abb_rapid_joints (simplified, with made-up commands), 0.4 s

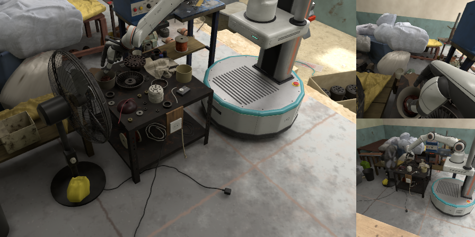R joints 8 72 55 133 -53 -21, 866 -260 522, 47 -10 -88, -20 -98 0, 27, tips 22 32 177, 22 98 178, 9 61 104, -14 59 91, -31 57 82. Torso joints 296. Camera 1324 1106 1447, -41 -61 -68, -84 55 1
MoveAbsJ [8.2,72.2,54.8,133.2,-53.4,-20.8], v10, fine, tool0;
g_MoveTo 26.8;
Set_thumb [21.6,31.5,176.9];
Set_index [21.8,98.3,178.3];
Set_middle [8.7,60.9,103.7];
Set_ring [-14.1,59.1,91.3];
Set_little [-31.0,56.9,82.4];
Set_torso [296.1];

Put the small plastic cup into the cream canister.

MoveAbsJ [8.2,71.6,55.8,133.9,-54.9,-18.8], v30, fine, tool0;
g_MoveTo 36.5;
Set_thumb [21.7,24.4,176.9];
Set_index [21.8,108.2,178.3];
Set_middle [8.7,61.4,105.3];
Set_ring [-14.2,58.1,93.3];
Set_little [-30.0,55.9,83.4];
